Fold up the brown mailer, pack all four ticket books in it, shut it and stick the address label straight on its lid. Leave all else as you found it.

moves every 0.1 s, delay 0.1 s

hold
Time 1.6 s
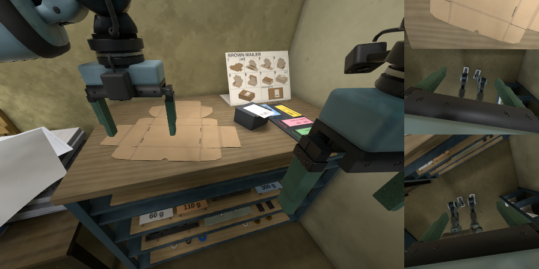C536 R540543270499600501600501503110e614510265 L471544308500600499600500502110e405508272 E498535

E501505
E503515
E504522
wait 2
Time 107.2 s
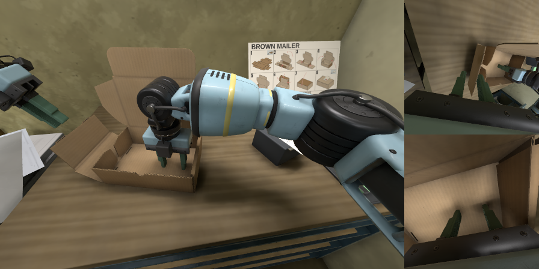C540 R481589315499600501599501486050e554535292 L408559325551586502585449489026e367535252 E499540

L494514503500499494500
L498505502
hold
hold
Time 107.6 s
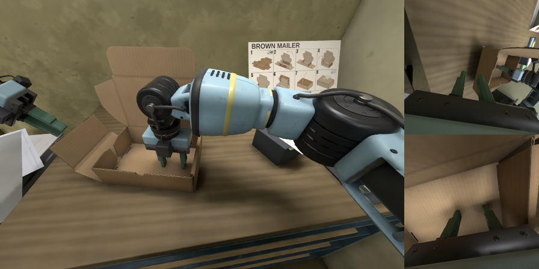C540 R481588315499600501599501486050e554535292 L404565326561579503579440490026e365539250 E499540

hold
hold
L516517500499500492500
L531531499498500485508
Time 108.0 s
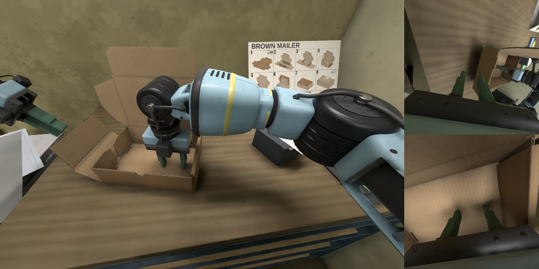C540 R481588315499600501599501486050e553535292 L405565326562579503578439490026e365539250 E499540

L535531498499498484500
L533521498502496486518
L532511497503496488500
L532503497502496491513
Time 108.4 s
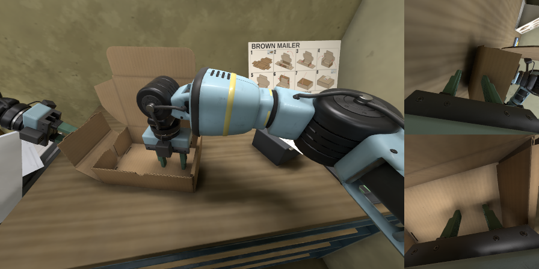C540 R481588315500600501599501486050e554535292 L420576324577563506563423492047e363546246 E499540

L530498497502497499500e498497496
L527494498502498506506
L527495498502499511500
L527495498503499513500
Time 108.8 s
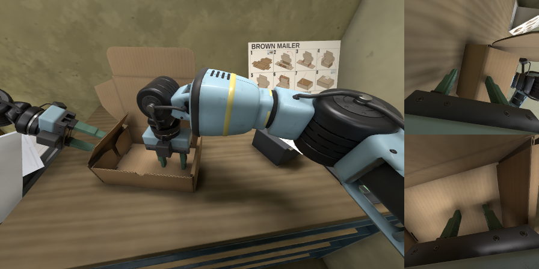C540 R481588315500600501599501486050e554535292 L432574323576563512564424492066e362546244 E499540

L522499498504499515500
L517502499503499517497
L514504500503498517500
L511504500504498517500
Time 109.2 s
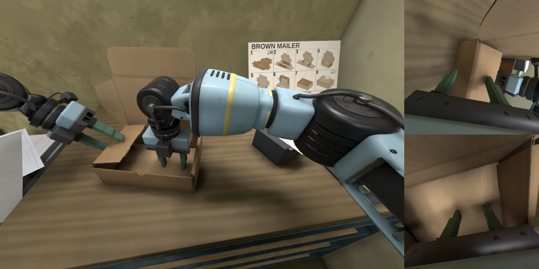C540 R481588315500600501599501486050e554535292 L441573322560578517580441489062e364542249 E499540

L506506501505498515500e506488509
L502507502505498513492
L500509502505498512500
L500510502506498513500
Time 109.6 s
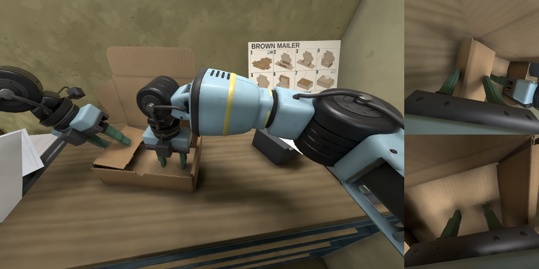C540 R481588315500600501599501486050e553535292 L443574321542588525591460488054e367537253 E499540

L499514502508498513500
L498516502511497513496
L497515501510498511500
L497511501507499509487
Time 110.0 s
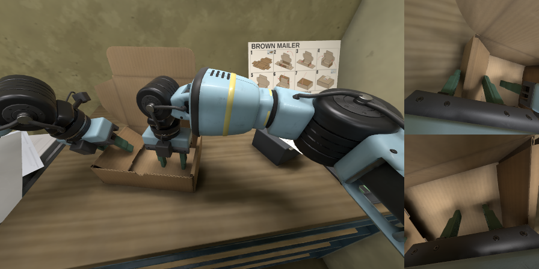C540 R481588315499600501599501486050e553535292 L443580321524589539597479487051e368536254 E499540

L496510502506499508500
L498510502506499507500
L496511502507499508500
L493509503507500508486
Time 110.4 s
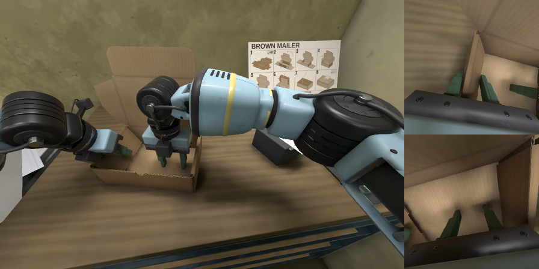C540 R480588315499600501599501486050e553535292 L441583322513587548599492488038e368537255 E499540

L493505503504500506500
L494502505501500502490
L493500506
L494499507500500502490
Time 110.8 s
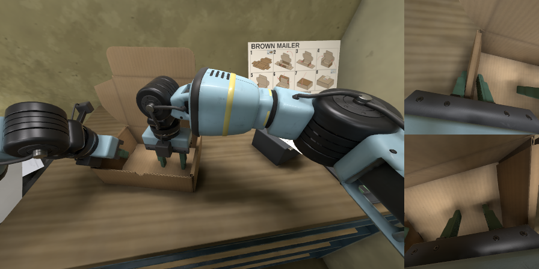C540 R480588315499600501599501486050e553535292 L440584322509585553599498487022e368537255 E499540

L495498507500499502490
L497497506500499501492
L498497504501500501493
L500497504501500501495
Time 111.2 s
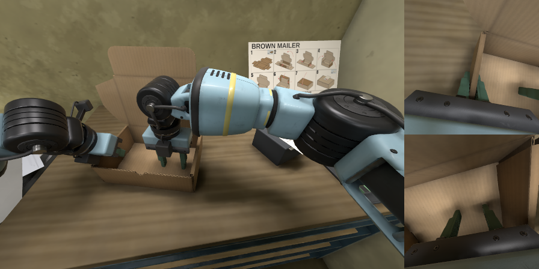C540 R481588315500600501599501485050e554535292 L439584323508585552599499487009e368537254 E499540

L500497503501500501495
hold
L500498503501499500497
L500503504
L501508504
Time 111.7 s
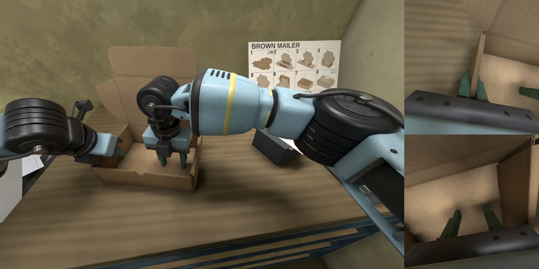C540 R481588315499600501599501485050e554535292 L439584323507585552599500487009e368537255 E499540

L500513504501499500508e499501500
L499518504
L498519503499499500500
L498520503
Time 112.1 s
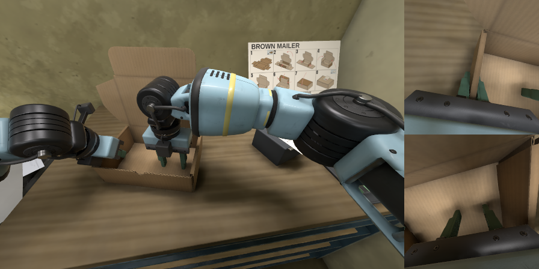C540 R480589316499600501599501485050e553535292 L439586324507584553599500487010e368537255 E499540

L497520503
hold
L498518504
hold
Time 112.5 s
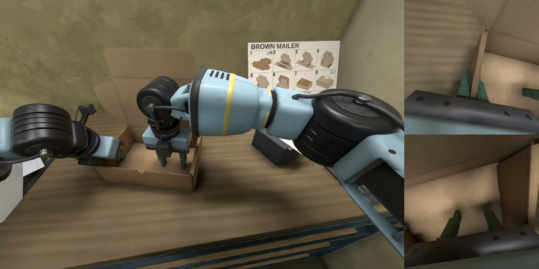C540 R480589316499600501599501485050e553535292 L438586324507585552599500487010e368538255 E499540

R501510499 L498517504501500500516
R501494498 L497514502
R501474496 L497508500
R500452496 L498493496
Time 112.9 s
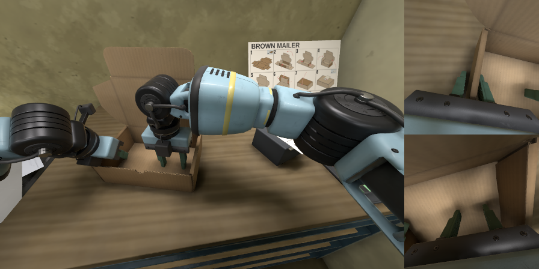C540 R481586314500600500599500486050e553534291 L438586323507586551599500487026e368537255 E499540

R502444494500501500500 L498476491503499499500
R518450492499505500500 L498458488
R536463492499509501500 L498452487501499499500
R551481494498513502500e551489498 L497456491495494496500e500482496
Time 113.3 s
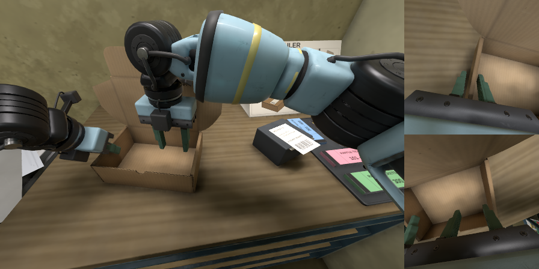C540 R486564312500600500598500481050e556524290 L437574318507585552599500488026e367534252 E499540

R558494494498515502526 L495462494489488491506e502481498
R561501495498516501500 L493467497484483487500
R561502495497516501500 L492469498481479485500
R561502496497517501500 L492471499480478484500
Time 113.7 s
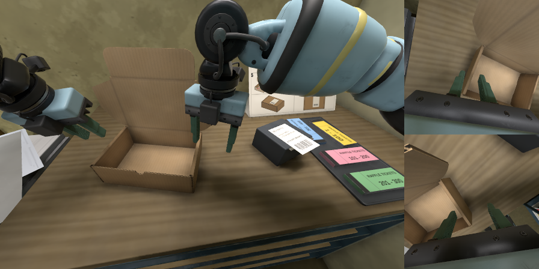C540 R511561309497600499591503460076e580522287 L434558316510592538598485509032e368527251 E499540

R561501497498517501500 L492472500480478484500
R561501497498516502500 L493473503480478485500
R561501497498516502500e550507472 L494475506480478485500
R561502497498516501500e547505468 L496478511480479485500
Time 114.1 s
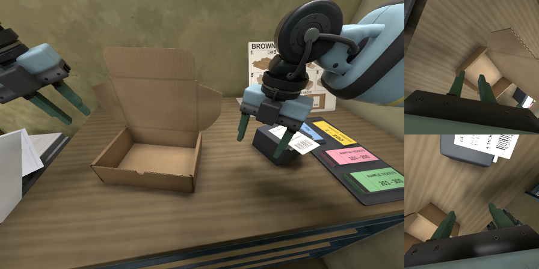C540 R537561307493600497579504438076e605526279 L431546317524596515584472548032e371523254 E499540

R560501497498516501500 L497480516481478485500
R560501497498516501500 L499482521481478485500
R560501497498516502500 L500484524481478484500
R560501498498515502500 L501484525481478484500
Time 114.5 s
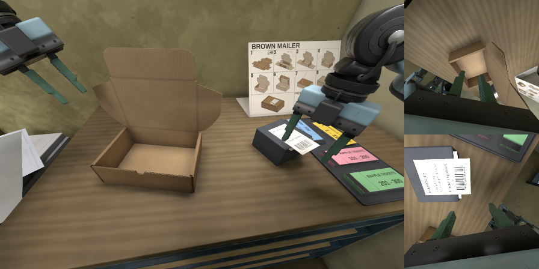C540 R563562305490599497561504421076e624529264 L430537325543590497556475579032e377521261 E499540

R560501497498515501500e526507464 L501484525480478485500
R560500497498516501500e523507464 L501485525481478485500
R561500497498516501500e519506466 L501487525482479485500
R560501498498516501500 L501492522488486490500
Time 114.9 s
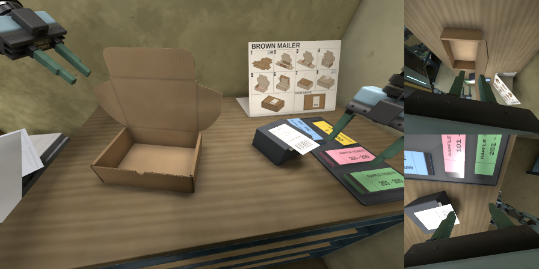C540 R590562304486599496541502409076e636533248 L431530335565576491522493597032e386519269 E499540

R559502498498516501500 L502498517495494496500
R556512497498515502500 L502501509499498499500
R548521497499513501500 L501501503
R529524499500507500500
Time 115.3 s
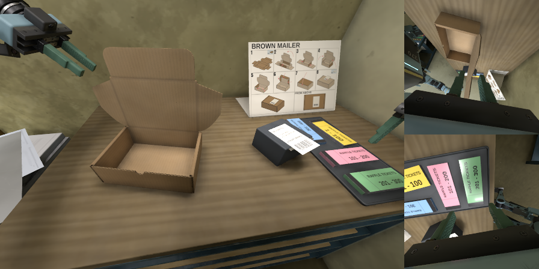C540 R615566302483598497518500402076e642537235 L432529341570570491513500599032e394519274 E499540

R510520500500502500500
R501512501
hold
R500501500
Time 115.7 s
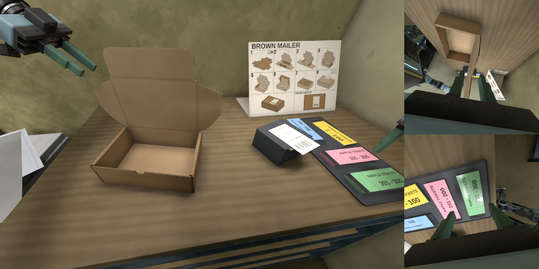C540 R620573302482598498515500401076e644540231 L432529341570571491513500599032e394519274 E499540

hold
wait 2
R500499499 L500500499
L500499499
hold
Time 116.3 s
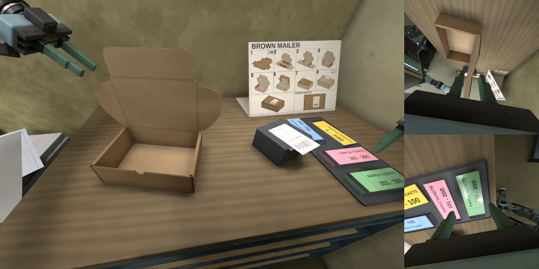C540 R620573302483598498515500401076e644540231 L432529341570571491513500599032e394519274 E499540

hold
hold
R498510496 L510511499
R496519493500501500500 L521523499
R497519495 L527531499e487513494
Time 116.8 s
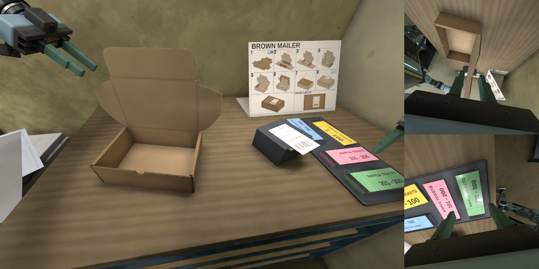C540 R619574301483598498515500401076e644540230 L433530341570571491513500599032e393520274 E499540

R499514499 L528531499e490512496
R500516500 L524527498
R500519501 L518519499
R501517500 L509510500
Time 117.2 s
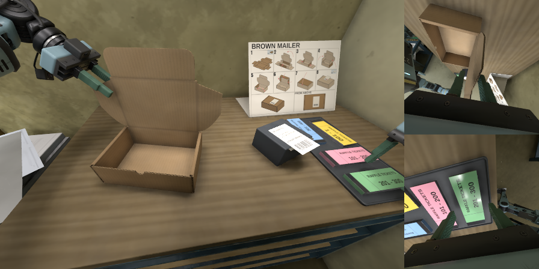C540 R619582300483598498514500401076e645542228 L445543340570571491513500599032e388526273 E499540

R500510500500500500472 L502503500500500500468
R500505500 L500501499
hold
L501501500
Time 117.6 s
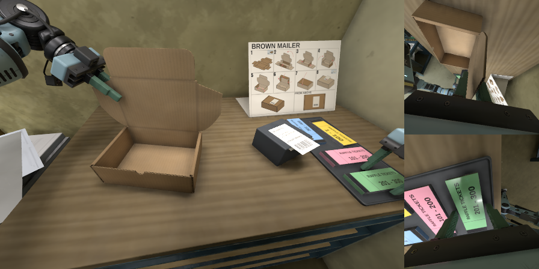C540 R619587300483598498514500401058e645543227 L447546340570571491513500599010e388527273 E499540

R500500500
hold
hold
R500500500500500500490
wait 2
R500481500
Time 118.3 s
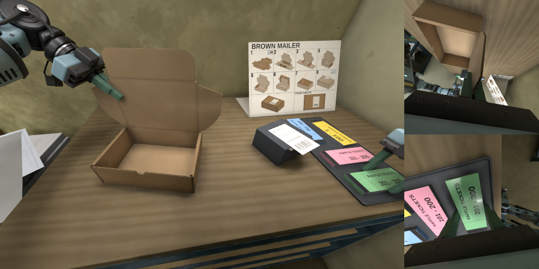C540 R619587300483598498514500401055e645543227 L447546340570571491513500599003e388527273 E499540

R500462500
R498449500
R493448500
R475461501500501500500e494487515
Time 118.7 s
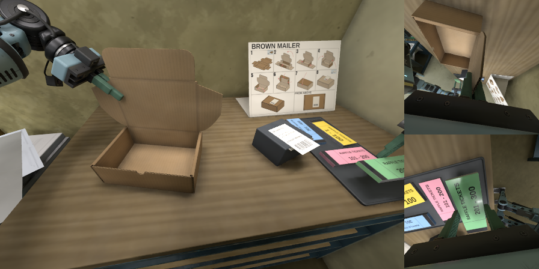C540 R618570300483598498514500401055e644540229 L447546340570571491513500599003e388527273 E499540

R457479503500503499500e493489518
R446492504500504499500e492492521
R443498504499504500500e490493524
R442500504500504501500e488490525
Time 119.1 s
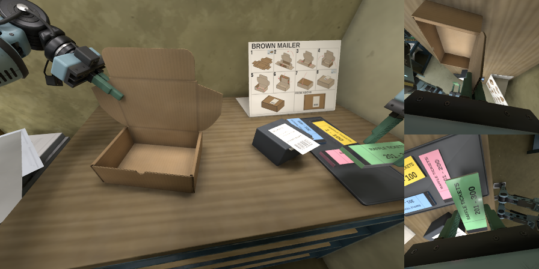C540 R599562301484599499509500400055e641536237 L447546340570571491513500599003e388527273 E499540

R442501504500504501500
R442501504500504501500
R442501504500504500500
R442500504500504500500
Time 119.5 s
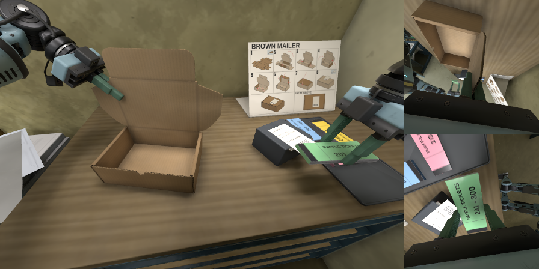C540 R574562303483599500503500400055e635532250 L447546340570571491513500599003e388527273 E499540

R442500504500504500500e472487533
R443501504500504500500
R443500504500504501500
R442500504500504501500
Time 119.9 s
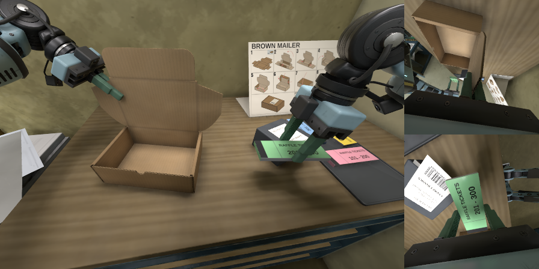C540 R549562305483599500497500400055e623527265 L447546340570571491513500599003e388527273 E499540

R442501504501504500500e459489529
R443501504501503500500e456487526
R443500504500503500500
R443500505500504501500
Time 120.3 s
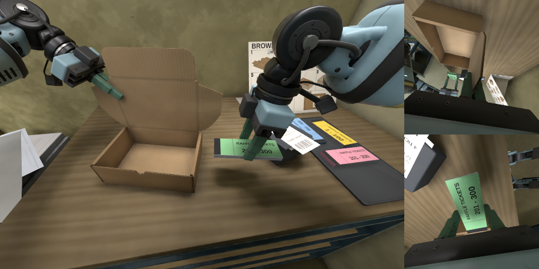C540 R524562307483599502492500400055e605523278 L447546340570571491513500599003e388527273 E499540

R442501505
R442501505501501500500
R442501506501501500500
R443500507e445495507
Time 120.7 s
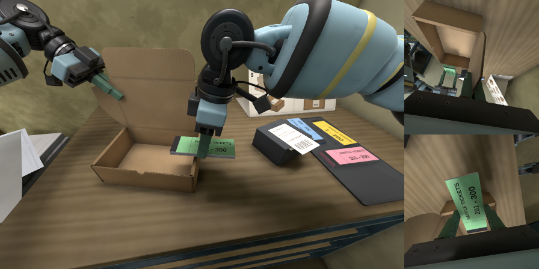C540 R499563310483599502488500401055e583520286 L447546340570571491513500599003e388527273 E499540

R443501507e445497503
R445506506e446500500
R450514506
R467531505
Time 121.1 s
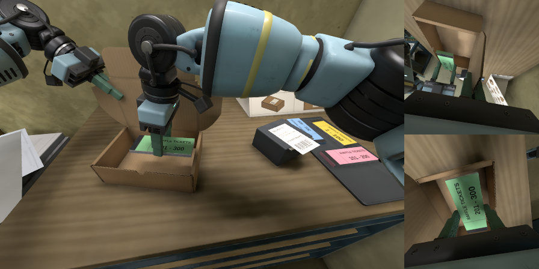C540 R474565312483599502488500401055e559520288 L447546340570571491513500599003e388527273 E499540

R486547503
R498546502
R501535501
R501522501
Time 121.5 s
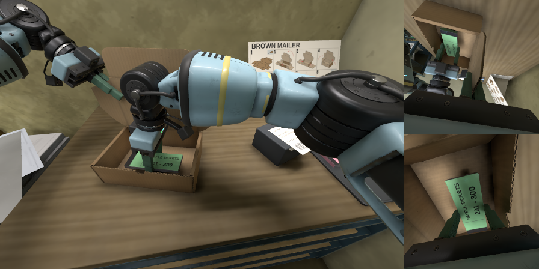C540 R468582313483598502488500401055e550528290 L447546340570571491513500599003e388527273 E499540

R500514501500500500517
R500506500
hold
hold
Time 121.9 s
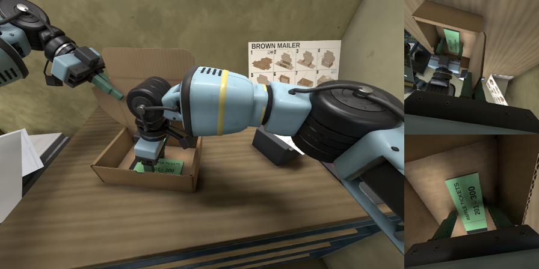C540 R468587313483598502488500401072e551532290 L447546340570571491513500599003e388527273 E499540

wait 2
R500480501
R501460500
R505447499
R514448498500500500504
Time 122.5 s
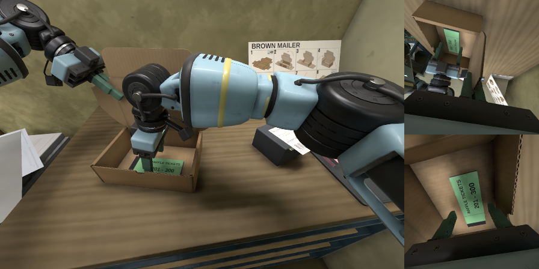C540 R468578314483598502488500401072e551528290 L447546340570571491513500599003e388527273 E499540

R533463496
R551482494
R560495494e559495498
R562499494
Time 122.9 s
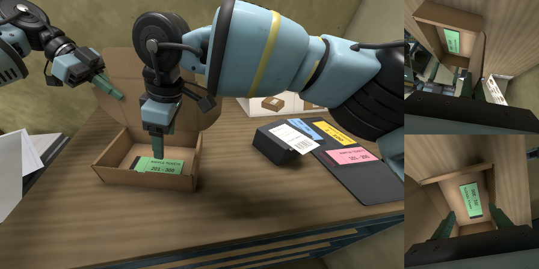C540 R482562312482598503488501401076e564520289 L447546340570571491513500599003e388527273 E499540

R562500493499499500500
R562501493499498499500
R562500494499497499500
R562499495499496500500e554506478
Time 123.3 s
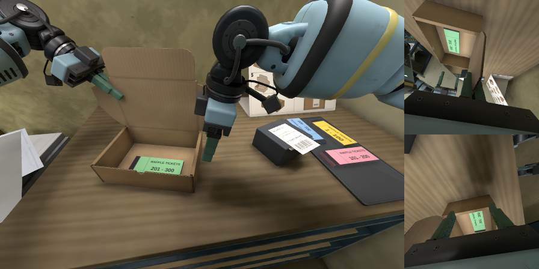C540 R508562309482598503489501401076e590521284 L447546340570571491513500599003e388527273 E499540

R563499498499496500500
R563500503499496499500
R561501507499495499500
R561501510500495500500
